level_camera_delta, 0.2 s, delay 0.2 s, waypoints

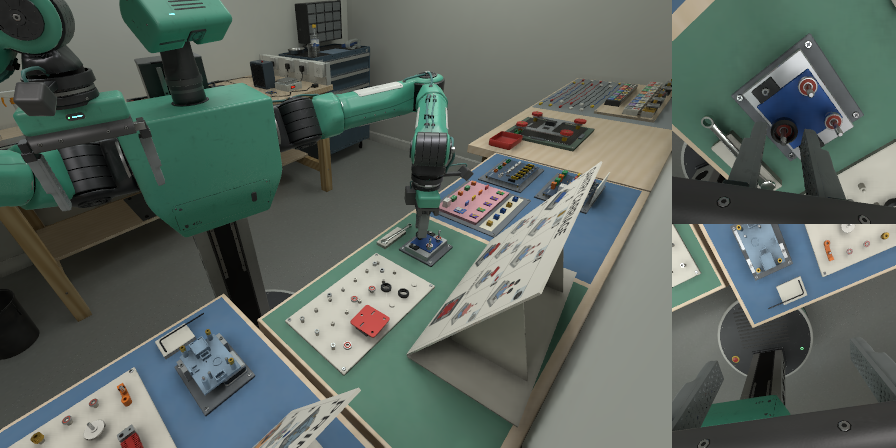R -328 215 419, 0 100 0, -85 0 -52, 110. L 187 500 676, 0 100 -1, -6 -1 -100, 30. Camera 556, -3 58 82, 100 5 0

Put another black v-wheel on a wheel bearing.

R500500500500500500500 L487474467500502500500
